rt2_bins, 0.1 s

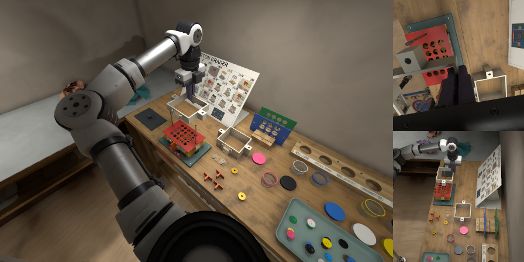R 766 125 234, 0 0 -100, 83 -55 0, 3. Base. Head 10 47. Camera 249 13 593, 67 11 -73, 17 -99 0

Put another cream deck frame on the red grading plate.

0 124 134 124 126 127 128 255 128 128 128 128 128
